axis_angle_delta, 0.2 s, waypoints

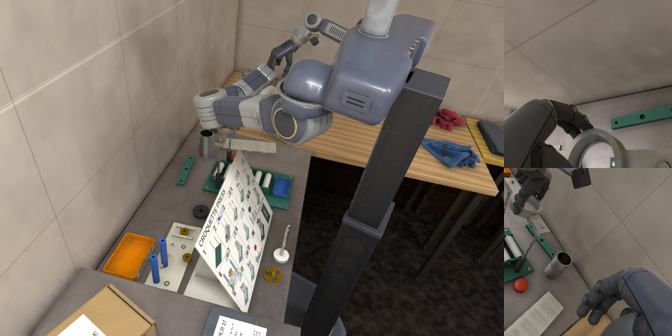R 422 -401 1157, 0 0 -100, 71 70 0, 27, tips 15 26 124, 24 68 126, 6 68 125, -10 40 66, -22 39 60. L 453 -82 1046, 0 0 -100, -67 -75 0, 68, tips 15 -5 124, 24 -88 125, 7 -89 125, -10 -43 56, -22 -42 51. Base. Camera -123 825 1744, 34 -69 -63, -85 -52 10

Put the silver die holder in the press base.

right position: 0.0 0.0 0.0; rotation: -0.39 -0.92 -0.03 0.1; thumb: 0.0 0.0 0.0; index: 0.0 0.0 0.0; middle: 0.0 0.0 0.0; ring: 0.0 0.0 0.0; little: 0.0 0.0 0.0
left position: 0.0 0.0 -2.0; gripper: 5.3; thumb: 0.1 -3.0 -0.4; index: -0.2 1.5 -0.1; middle: 0.0 1.7 -0.3; ring: 0.0 0.0 0.0; little: 0.0 0.0 0.0
base: 0.0 0.0 0.0
